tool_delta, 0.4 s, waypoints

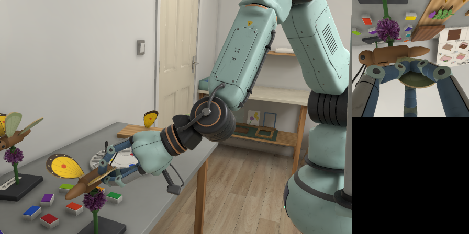R -133 295 550, -84 54 9, -42 -55 -72, 0, tips 0 -7 145, 6 3 146, -9 5 147. Base. Camera 1299, 1 29 96, 100 -4 0

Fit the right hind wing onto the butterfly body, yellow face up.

R500500501500500500515t500492500i509505500m493504500 B500500500
